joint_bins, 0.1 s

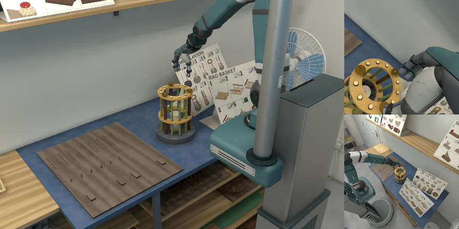R joints 6 2 128 12 -3, 520 -39 1191, 1 -3 -100, 100 -7 1, 63, tips 15 8 124, 21 86 125, 4 86 125. Torso joints 778. Base. Camera -541 906 1764, 67 -56 -48, -65 -76 -2

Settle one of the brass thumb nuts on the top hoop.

128 122 130 133 130 185 128 128 128 128 129 128 128 129 128 128 128 128 128
